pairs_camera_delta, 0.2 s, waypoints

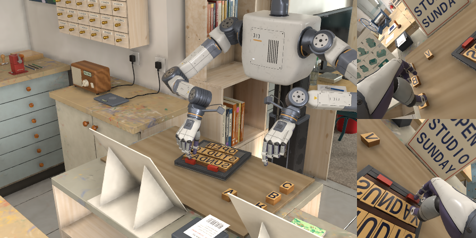R 53 135 1614, 8 87 48, -56 44 -70, 8, tips 15 30 124, 15 64 125, 7 43 74, -10 40 66, -21 39 60. L 323 136 1439, 2 92 39, 70 -29 65, 40, tips 15 -9 125, 15 -84 125, 6 -44 74, -10 -40 66, -22 -39 60. Base. Camera 825, -2 -92 -39

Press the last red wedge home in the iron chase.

R: position x=+1 y=+10 z=+4 grip=+1 thumb thumb_x=+0 thumb_y=+0 thumb_z=+1 index index_x=+0 index_y=-1 index_z=+0 middle middle_x=+0 middle_y=+0 middle_z=+0 little little_x=+0 little_y=+0 little_z=+0 | L: position x=+0 y=+0 z=+0 grip=-1 thumb thumb_x=+0 thumb_y=-1 thumb_z=+0 index index_x=+0 index_y=+0 index_z=+0 middle middle_x=-1 middle_y=+0 middle_z=+0 ring ring_x=+0 ring_y=+0 ring_z=-1 little little_x=+0 little_y=+0 little_z=+0 | base forward=+0 left=+0 turn_left=+0.0
